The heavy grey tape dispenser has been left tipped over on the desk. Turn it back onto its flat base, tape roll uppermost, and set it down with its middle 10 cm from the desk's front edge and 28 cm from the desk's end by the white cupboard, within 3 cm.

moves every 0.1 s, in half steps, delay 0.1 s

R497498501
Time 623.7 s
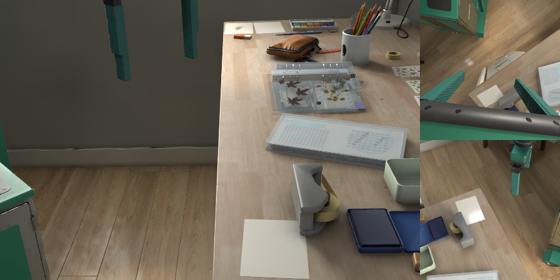C528 R475577460500600500574500567128e376477445

R506500501
R516504499500502500469
R538512494500508500500
R558518489500514500500
R575528486500522500500
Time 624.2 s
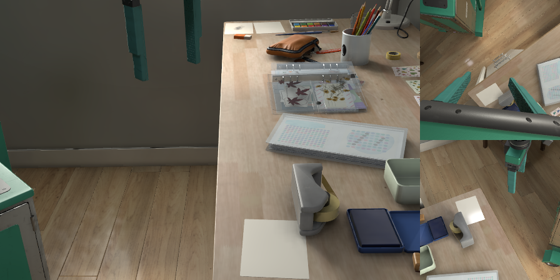C528 R481579459500600500577500564097e380478445

R582532485498526499500
R587538483498526499500
R589540484501526498500
R587542483501528498500
R585542484499528497500
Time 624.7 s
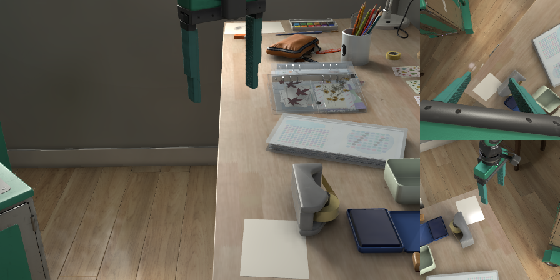C528 R503589455499600501590500544097e402487445

R585548484498528499500
R582550485498528499500
R577552487499526497500
R577556487499528497500
R570558486501530498500
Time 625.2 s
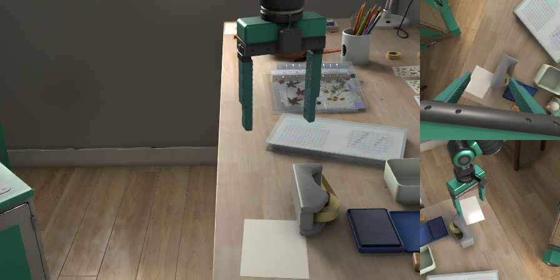C528 R525602451499600500598501520097e423503445

R564560490501530498500
R553558490499526497500
R540554494499520497500
R526542497499514497500
R514530498
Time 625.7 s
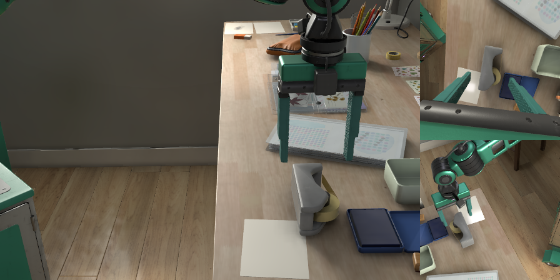C528 R540617448500600500600500497097e439521445

R506514501
hold
R497500501
hold
hold
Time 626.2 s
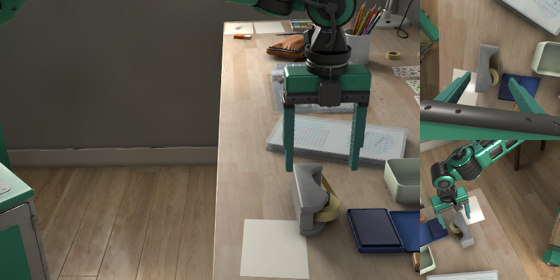C528 R542621447500600500600500496097e441524445

hold
hold
R497496503
hold
R497496503
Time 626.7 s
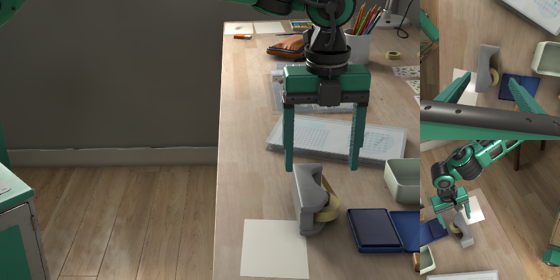C528 R541620447501600500600499496097e441524445

hold
hold
R497508503
R497520503
R496538505501500503500
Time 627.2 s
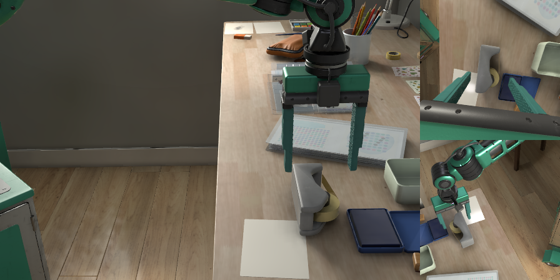C528 R541621448500600500600500496097e441524445

R496550505
R496556505
R497552503
R497538501
R497520501501500498460
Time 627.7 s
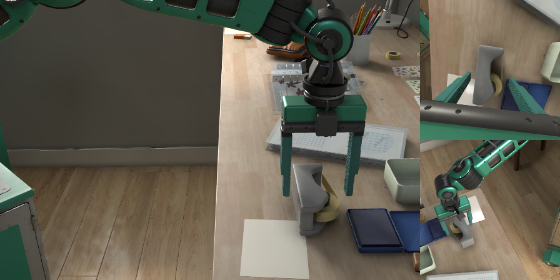C528 R541635448499600500600501496097e444528444

R497510501500500500460
R499506502500500500460
hold
R499500502500500500460
R499500502500500500490
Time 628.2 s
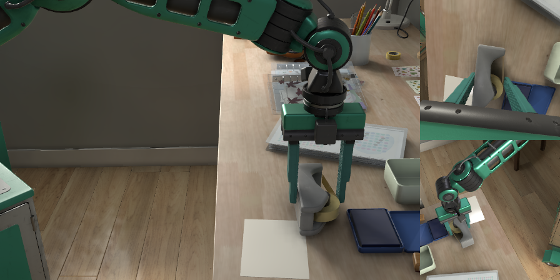C528 R541637448499600500600501496072e444530443

R497500501500500500490
R497500501501500498490
hold
hold
hold
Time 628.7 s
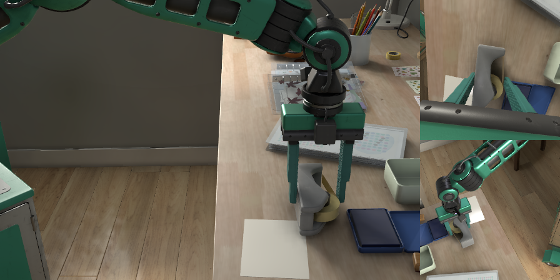C528 R541637448500600500600500496072e444529443

R498490504499500497500
R497478507498500495500
R493468515498502486500
R490462517498502475500
R485466522499500469500
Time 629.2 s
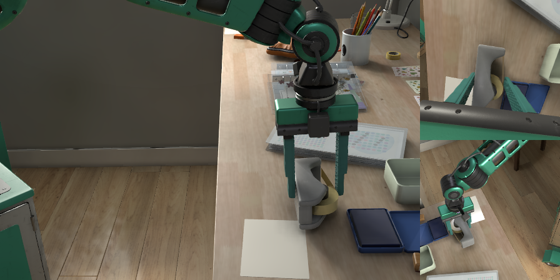C528 R540634450507600499600493495072e441524443

R484468526500500467500e453440483
R483470532500500467500e458450491
R482474534498500466500
R480482533498498466500
R480490533498500466500
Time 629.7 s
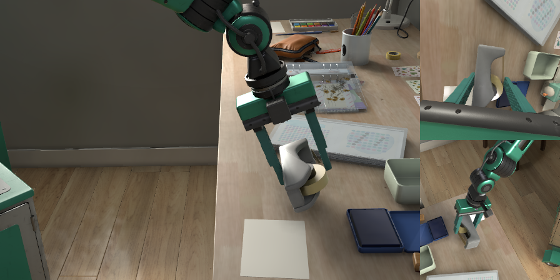C528 R536628457539592498592461495072e426506441

R481494531500500467500
R480498533499500469500
R482502525498500471500
R484506521497500472500
R488510516499500479500
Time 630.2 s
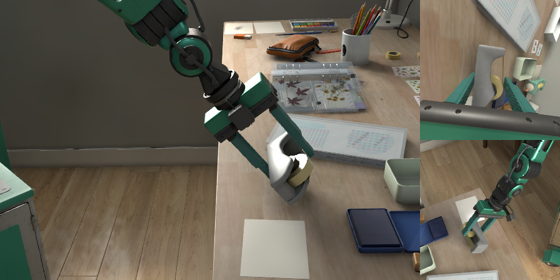C528 R532629464564577497577436496072e419499444

R489512515500500487500
R494512508499500493500
R495510506
R498506504
hold
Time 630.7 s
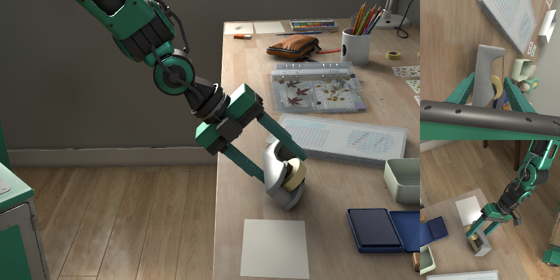C528 R531633466571571497571429497072e421501447

hold
R499500502501500498514
hold
hold
hold
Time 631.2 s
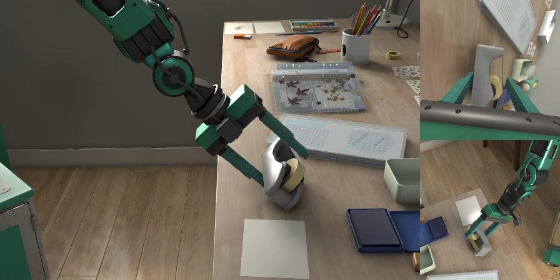C528 R531633466571570497570429496087e421502447

R497498501499500502500
R493502501500500509500
R490504502501500516500
R484510501502500525500
R480512504500500533500
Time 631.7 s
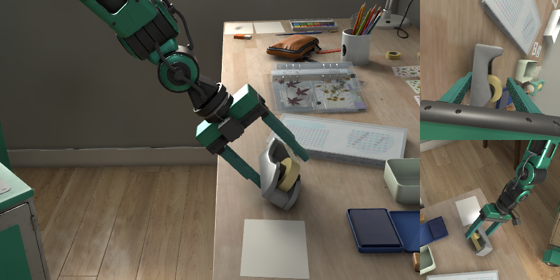C528 R530634466565576497576435496086e421501446

R480514504501500536500
R483512503501500536500
R484510501503500532500
R484502501502500525500
R481482502500500513500
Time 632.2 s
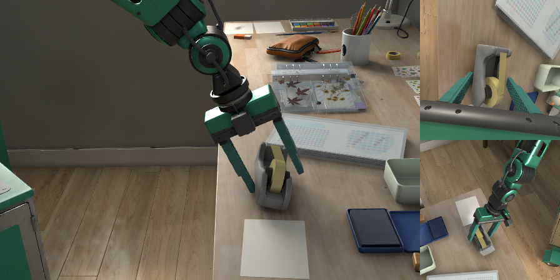C528 R525638466539592498592461495086e424503444

R479454503
R474424503499500502500
R477402502
R479394503
R479406501
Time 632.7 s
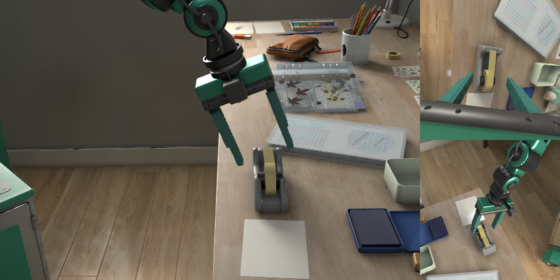C528 R520621467536593498593464495086e415496444

R483428503
R488460501
R495480502
R497494501
hold
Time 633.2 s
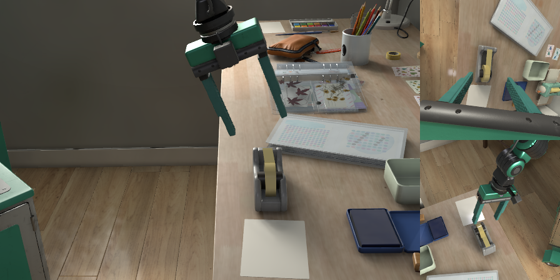C528 R517608467535594498593465495086e406490443

hold
hold
hold
hold
hold
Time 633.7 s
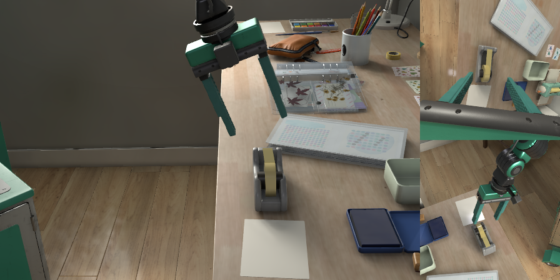C528 R517608467535594498593465495086e406490443

hold
hold
hold
hold
hold
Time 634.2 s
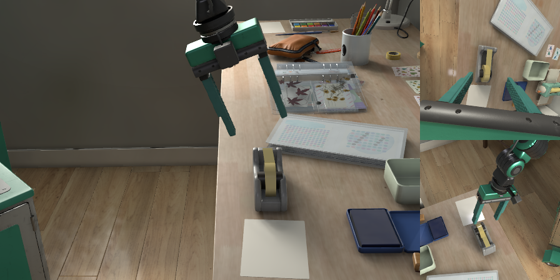C528 R517608467535594498593465495086e406490443

hold
hold
hold
hold
hold
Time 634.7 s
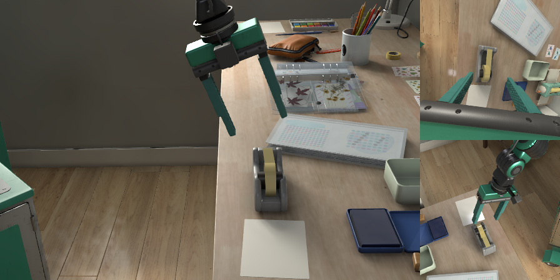C528 R517608467535594498593465495086e406490443

done
